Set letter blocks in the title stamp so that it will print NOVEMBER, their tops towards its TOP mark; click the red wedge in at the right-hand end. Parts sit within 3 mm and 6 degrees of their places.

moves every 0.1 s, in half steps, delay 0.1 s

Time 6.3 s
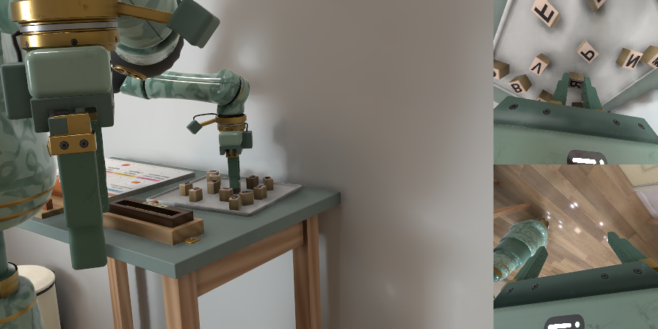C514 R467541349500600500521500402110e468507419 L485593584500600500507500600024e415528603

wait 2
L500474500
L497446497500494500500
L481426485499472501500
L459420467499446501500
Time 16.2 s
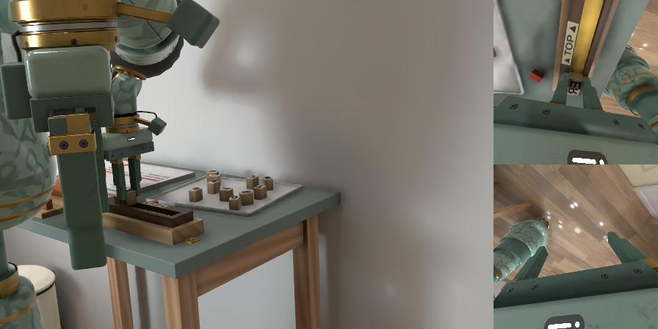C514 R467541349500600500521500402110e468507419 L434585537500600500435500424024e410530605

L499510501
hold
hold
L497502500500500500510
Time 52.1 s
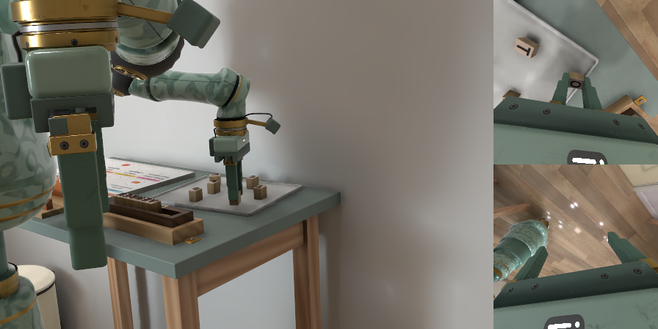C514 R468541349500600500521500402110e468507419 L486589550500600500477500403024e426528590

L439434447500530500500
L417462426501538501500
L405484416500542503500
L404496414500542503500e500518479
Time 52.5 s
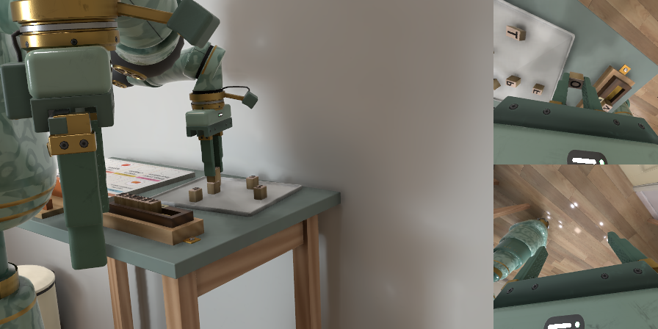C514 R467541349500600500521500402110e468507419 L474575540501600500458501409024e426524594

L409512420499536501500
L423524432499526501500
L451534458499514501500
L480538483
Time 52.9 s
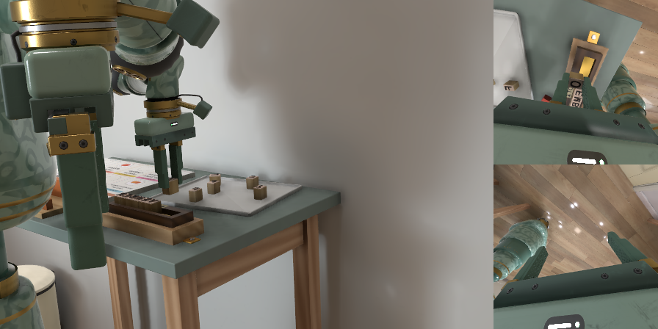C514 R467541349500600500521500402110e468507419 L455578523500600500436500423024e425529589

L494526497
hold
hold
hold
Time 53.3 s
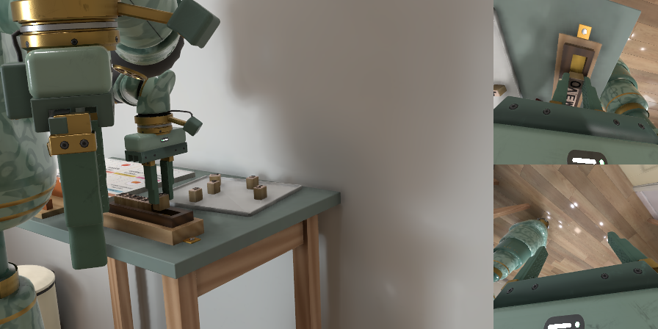C514 R467541349500600500521500402110e468507419 L452583521500600500435500424024e423532587

L497502503
L494506505
L496510504
L499512501
L499514501
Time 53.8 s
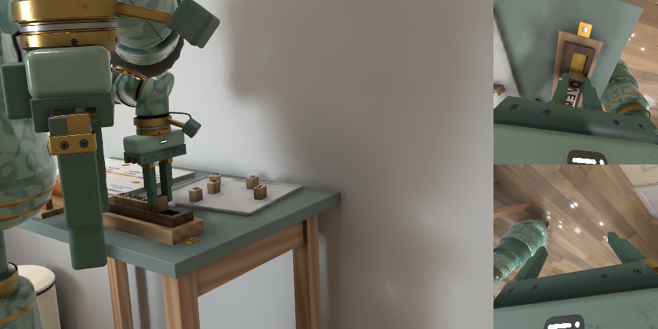C514 R467541349500600500521500402110e468507419 L452584522500600500435500424024e422533588

L497516503
L499510501
hold
hold
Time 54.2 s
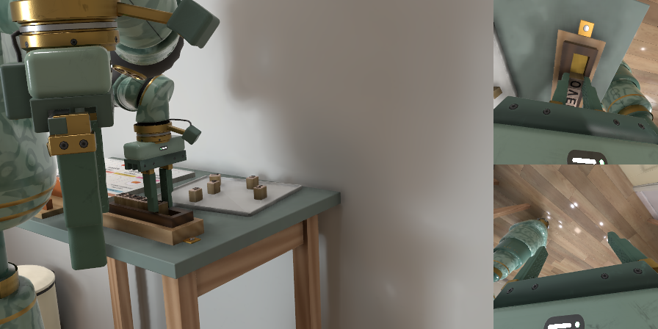C514 R467541349500600500521500402110e468507419 L452587522500600500435500424024e421534588

L500502500500500500511
hold
hold
hold
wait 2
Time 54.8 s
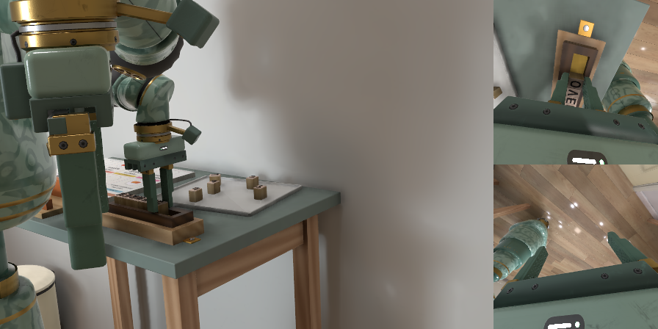C514 R467541349500600500521500402110e468507419 L452587522500600500435500424035e421534588

L499494501
L499476501
L502458511500502500500
L512460549500510500500e497478538
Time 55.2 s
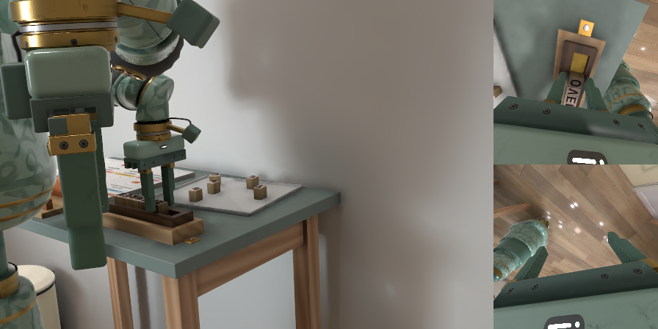C514 R467541349500600500521500402110e468507419 L451585522500600500435500424035e422533588

L522472590500520500500e474478564
L528488615500532500500e458480573
L531496621501540499500e453482567
L529500622503542500500e452482560
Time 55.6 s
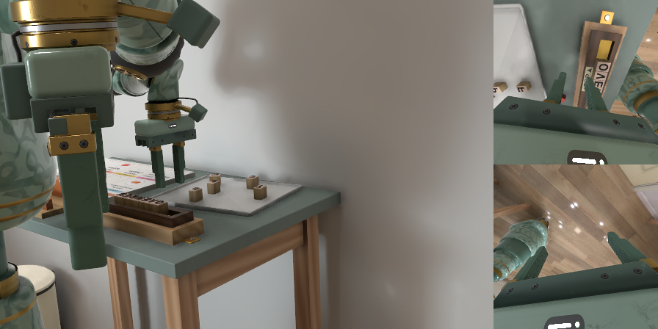C514 R467541349500600500521500402110e468507419 L456579539500600499424500435035e418528600

L531500623503544500500
L529502622500544500500
L529502622500542500500
L529500622501542499500
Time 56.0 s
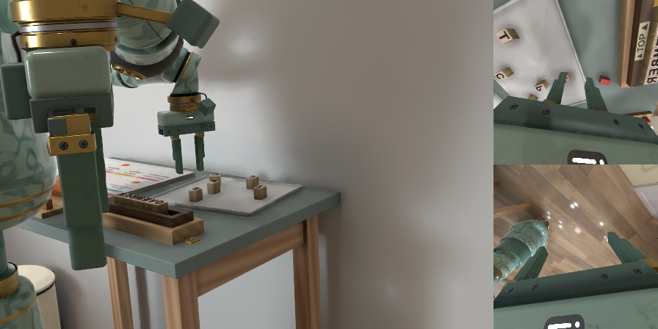C514 R467541349500600500521501402110e468507419 L463579565500600499407499462035e408524612

L529502619501542499500
L528508615501542499500
L525516599501538499500
L516526569501528499500
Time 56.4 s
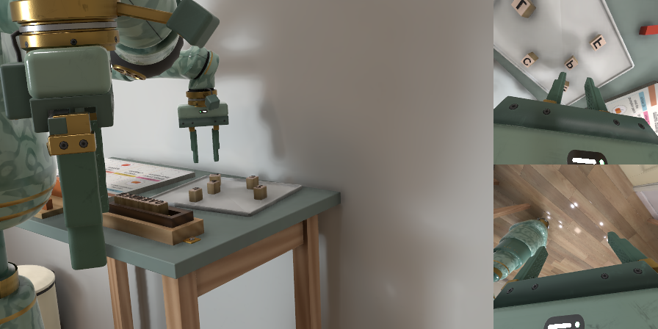C514 R467541349500600500521500402110e468507419 L469580591500600499400500492035e402520618

L508530536501518499500
L504520513501510499500
hold
hold
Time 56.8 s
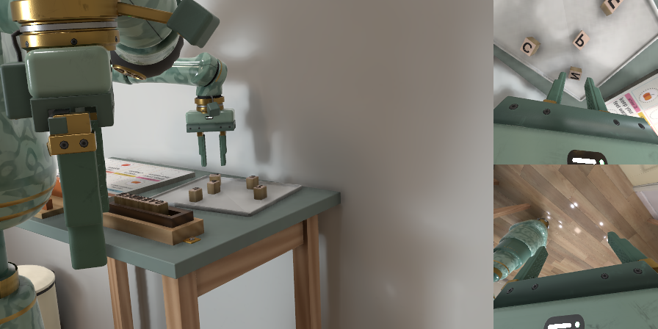C514 R467541349500600500521500402110e468507419 L472585602500600500400500507035e402521617

hold
hold
hold
L499514501
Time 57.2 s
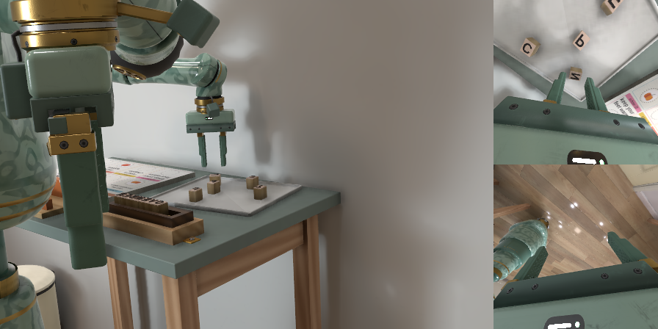C514 R467541349500600500521500402110e468507419 L472585601500600500400500508035e402521617

L498528504
L498534504
L499532501
L499524499
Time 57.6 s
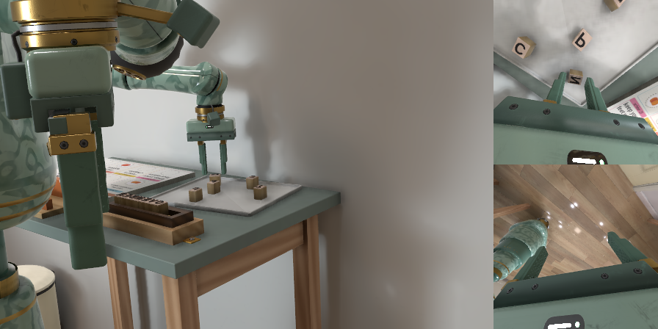C514 R467541349500600500521500402110e468507419 L472591602500600500400500508035e402523616

L499514499
L500506500
L500502500
hold
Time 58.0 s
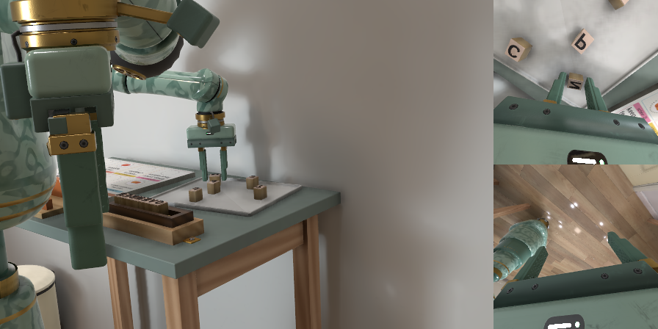C514 R467541349500600500521500402110e468507419 L472594602500600500400500508035e402525615

L499500501500500500465
hold
hold
hold
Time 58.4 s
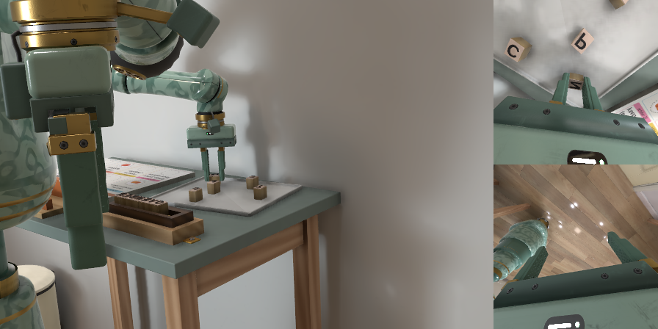C514 R467541349500600500521500402110e468507419 L472594602500600500400500508024e402525615

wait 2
L500476500
L499450496500498500500
L496426477500494500500
L491420451500488500500
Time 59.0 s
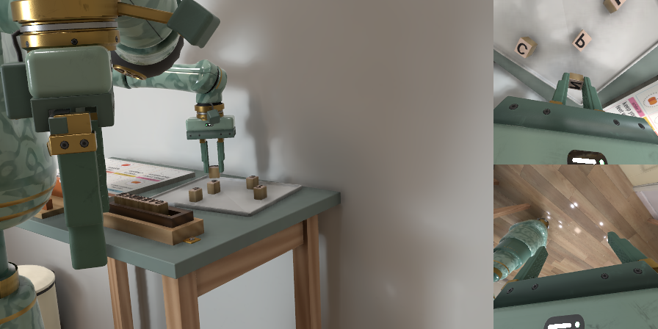C514 R467541349500600500521500402110e468507419 L472587601500600500400500506024e402523617

L486436419500474503500
L480462391500462503500
L478482377499456501500
L478492374499456501500e534520469
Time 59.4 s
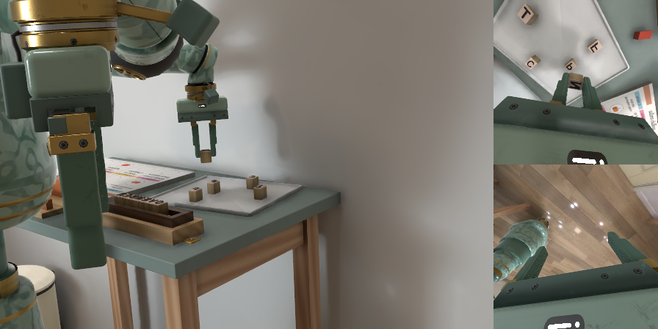C514 R467541349500600500521500402110e468507419 L468575582500600501401500485024e404519618

L478496374499456501500
L477498373499456501500
L477498376497456500500
L475498377499456499500
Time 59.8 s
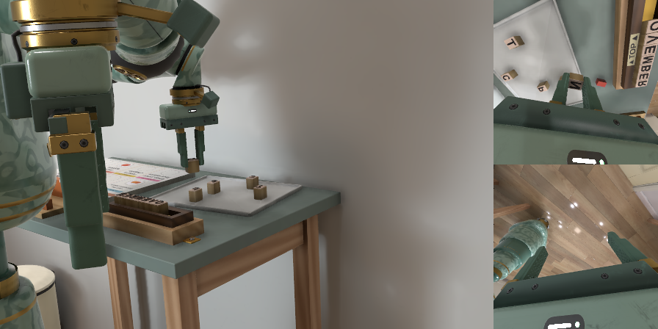C514 R467541349500600500521500402110e468507419 L463575555500600500412500453024e413523609

L476498378499456501500
L478500380499458501500e551514425
L479510387499468501500
L482522403499480499500
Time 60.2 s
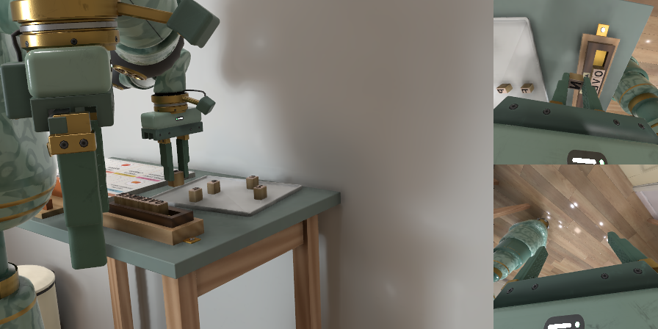C514 R468541349500600500521500402110e468507419 L458575529500600500430500429024e425525595

L489534440499490499500
L493538477
L496526496
hold
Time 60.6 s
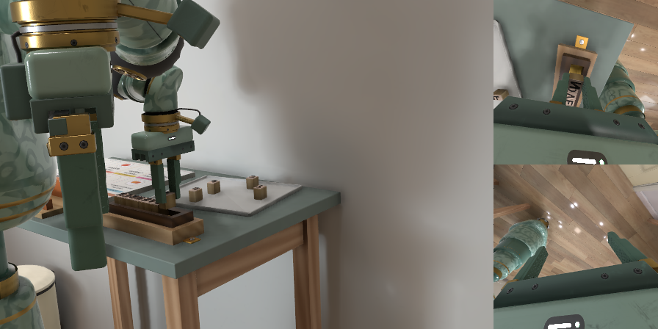C514 R467541349500600500521500402110e468507419 L456583518500600500435500424024e427530584

hold
hold
L498502504
L497506506
L497510503
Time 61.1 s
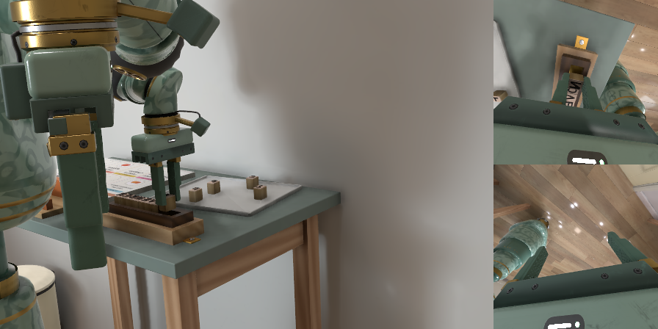C514 R467541349500600500521500402110e468507419 L456583518500600500435500424024e427531584

L497512500
L497514500
L497516503
hold
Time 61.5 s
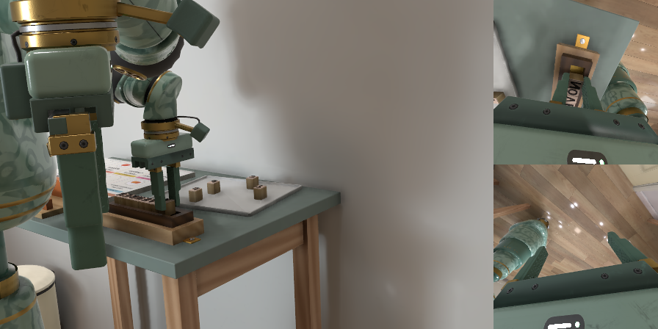C514 R467541349500600500521500402110e468507419 L456586519500600500435500424024e425532584

L499502501
L500500500
hold
L500500500500500500511
hold
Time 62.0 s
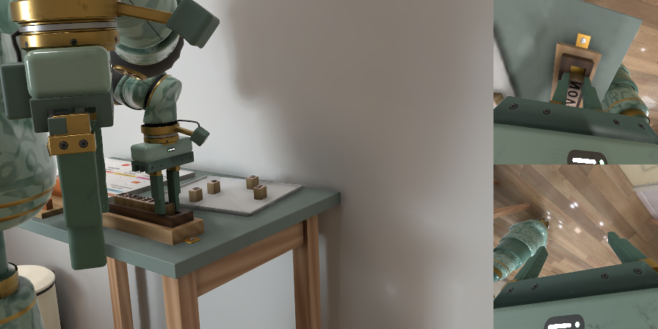C514 R467541349500600500521500402110e468507419 L455587519500600500435500424024e425533584

hold
hold
L499496499
L499478501
L495460510500502500500e506484513
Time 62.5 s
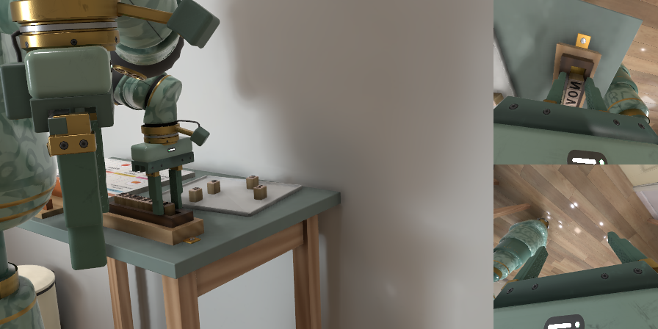C514 R467541349500600500521500402110e468507419 L455587519500600500435500424035e425533584

L484460544500512500500e488482546
L469472585500526500500e465482580
L459486610500534500500e440484597
L456498618500538500500e423486599
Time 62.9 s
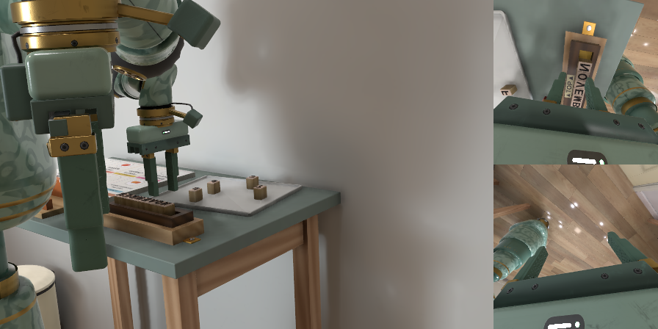C514 R468541349500600501521501402110e468507419 L452579528500600500428500431035e422529594

L458508611501538501500e416486586
L461516597501534501500
L474524567503526500500
L485530535501518499500
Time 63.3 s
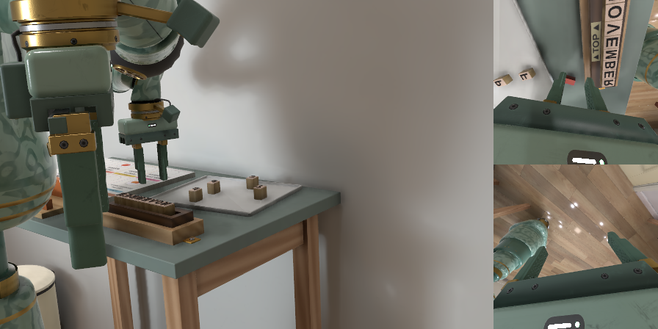C514 R467541349500600500521501402110e468507419 L443581551500600499412500453035e405526613

L494520514
hold
L500500500
hold
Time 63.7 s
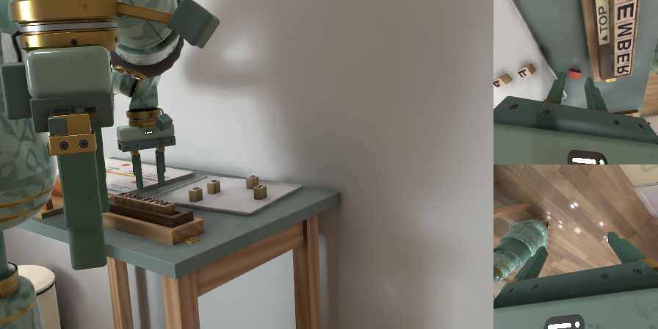C514 R467541349500600500521500402110e468507419 L442585556501600500408500460035e400526615

L500502500
L497516503
L497532506499498501500
L497538506
L499538501500498500500
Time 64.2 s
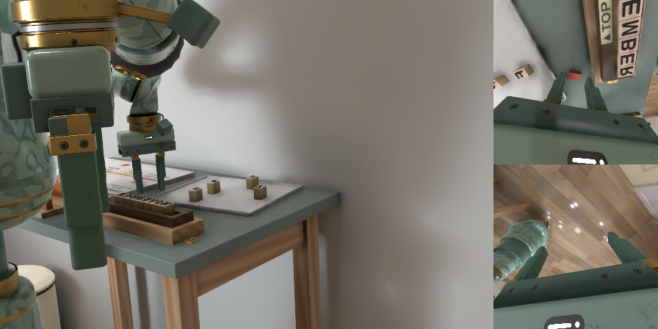C514 R467541349500600500521500402110e468507419 L441588557500600500409500459035e399528615

L500530500
L499518499
L499508499
hold
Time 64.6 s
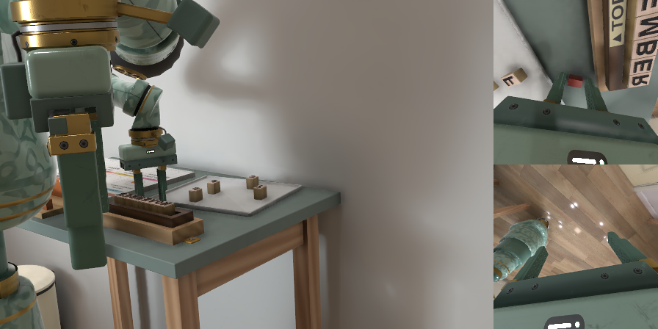C514 R467541349500600500521500402110e468507419 L441595557500600500409500459035e397530613

hold
L499498501500500500465
hold
hold
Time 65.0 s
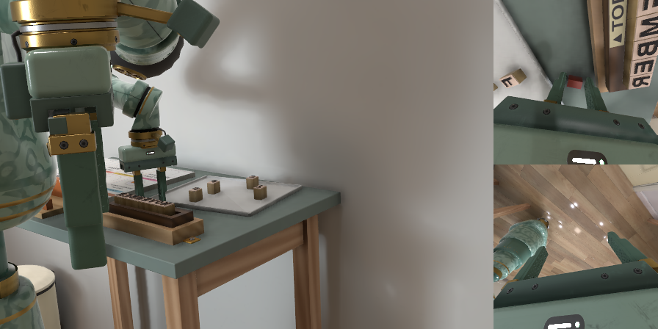C514 R467541349500600500521500402110e468507419 L441595557500600500409500459024e397530613

L500500500
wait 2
L500476500
L500448497
L508424482500492500500
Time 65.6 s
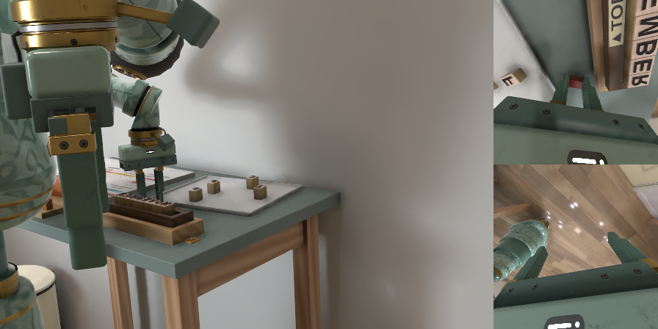C514 R467541349500600500521500402110e468507419 L441593557500600500409500459024e397530614

L519412458501482501500
L534430424501472501500
L546460396499466501500
L554482384499464501500
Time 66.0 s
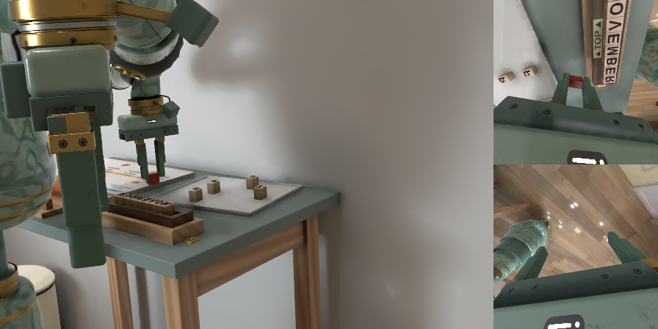C514 R467541349500600500521500402110e468507419 L445577548500600500415500447024e410525610

L553494382500464500500e583508395
L548508389499470499500e561516394
L542522403499478499500e539520406
L526534439499486499500
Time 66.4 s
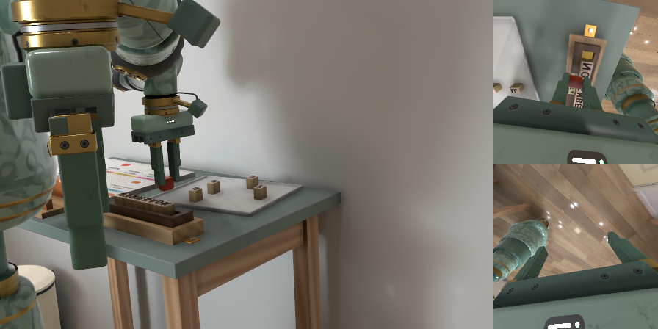C514 R468541349500600500521500402110e468507419 L457576523499600501431500428024e428526588

L510540475
L500526497
L499510501
hold
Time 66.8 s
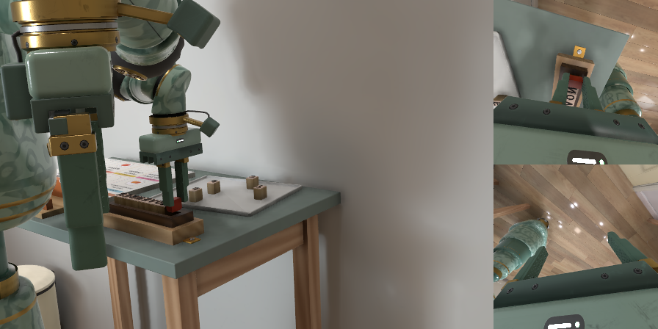C514 R467541349500600500522500402110e468507419 L460583515500600500435500424024e429530580

hold
L496500504
L491504508
L494508505
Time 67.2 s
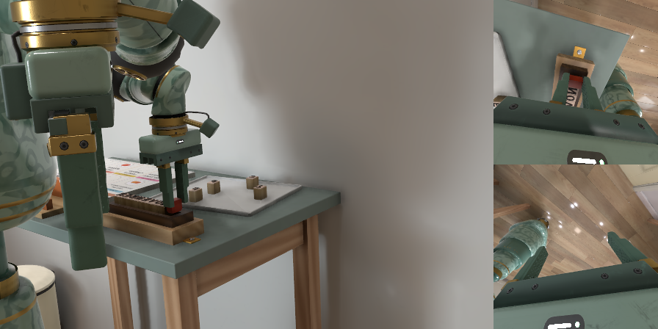C514 R467541349500600500521500402110e468507419 L460583515500600500435500424024e428530580

L497512503
L500516500
L500516500
L499516499
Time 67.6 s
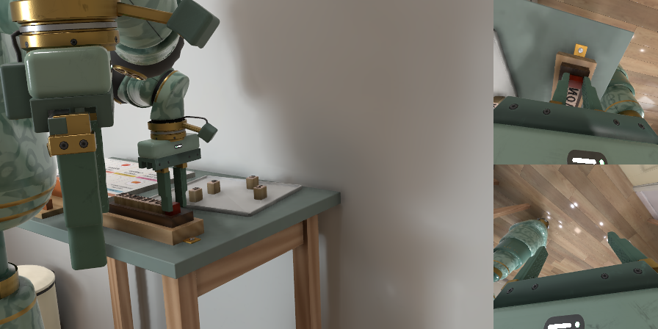C514 R467541349500600500521500402110e468507419 L459586516500600500435500424024e427532580

L500518500
L499524501
L499530501
L499534501
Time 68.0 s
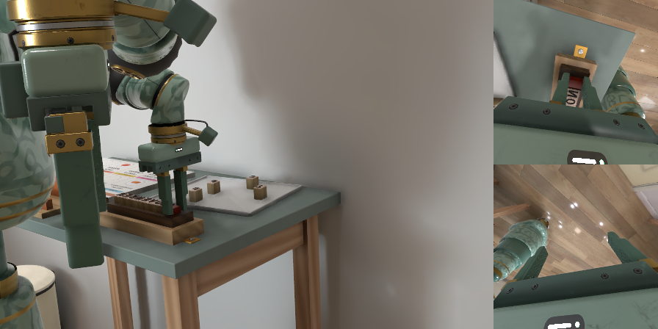C514 R467541349500600500521500402110e468507419 L459587516500600500435500424024e427532580

L499532501
L499520501
L499508501
L499506501
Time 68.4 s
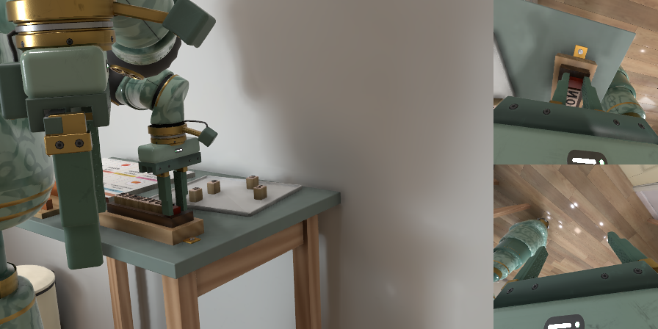C514 R467541349500600500521500402110e468507419 L459587516500600500435500424024e427532580

hold
hold
L499504501
hold
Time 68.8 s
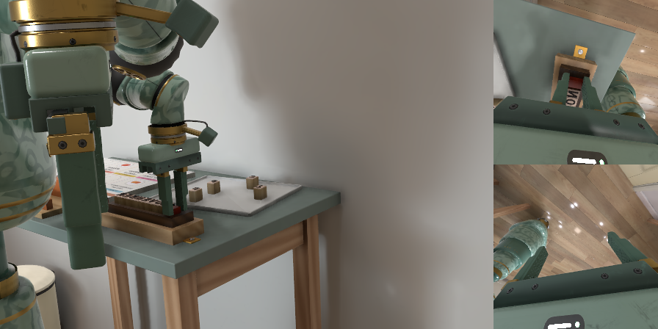C514 R467541349500600500521500402110e468507419 L459587516500600500435500424024e427532580

L499500501
L500496500
L500494500
L500494500
hold
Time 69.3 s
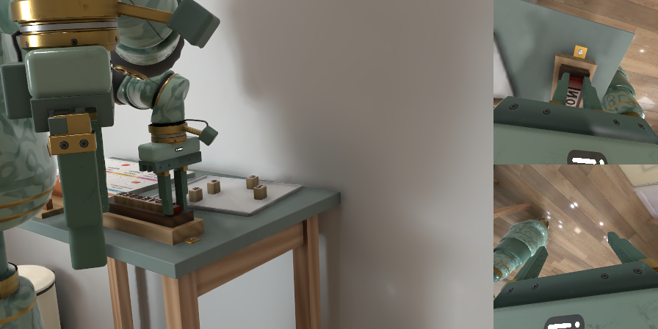C514 R467541349500600500521500402110e468507419 L459586516500600500435500424024e427532580

hold
hold
L499502501
L499506501500502500513
hold
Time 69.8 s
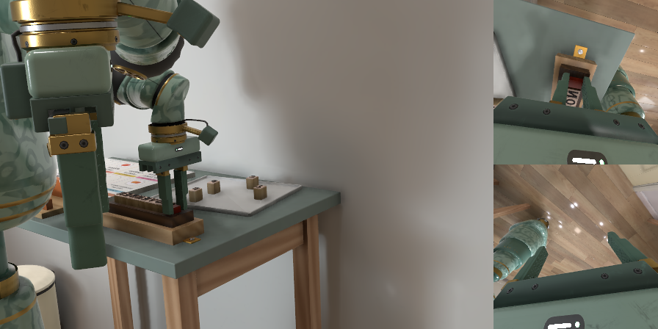C514 R467541349500600500521500402110e468507419 L459587516500600500435500424024e427532580

hold
L499500499
L499498499
L500484500
